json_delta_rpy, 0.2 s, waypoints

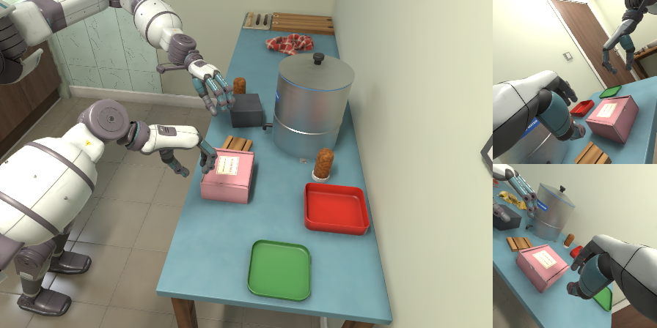R 738 -85 171, 24 12 -96, 89 36 27, 30, tips 21 34 153, 30 84 154, 6 84 154. L 756 189 171, 47 -44 -77, -55 53 -64, 60, tips 21 -18 153, 30 -98 154, 6 -98 154. Base. Camera 915 -686 759, -5 73 -68, 99 11 4

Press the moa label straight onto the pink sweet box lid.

{"right": {"position": {"x": 21.7, "y": 49.0, "z": -14.5}, "rotation": {"roll": -2.9, "pitch": 6.3, "yaw": -5.2}, "grip": 0.19, "thumb": {"thumb_x": 0.0, "thumb_y": 1.0, "thumb_z": 0.0}, "index": {"index_x": 0.0, "index_y": -1.0, "index_z": 0.0}, "middle": {"middle_x": 0.0, "middle_y": -1.0, "middle_z": 0.0}}, "left": {"position": {"x": 0.5, "y": 4.6, "z": -0.3}, "rotation": {"roll": 0.0, "pitch": 0.1, "yaw": 0.0}, "thumb": {"thumb_x": 0.1, "thumb_y": 0.3, "thumb_z": 0.0}, "index": {"index_x": 0.0, "index_y": -0.2, "index_z": 0.0}, "middle": {"middle_x": 0.0, "middle_y": -0.1, "middle_z": 0.0}}, "base": {"forward": -0.1, "left": 0.0, "turn_left": 0.0}}
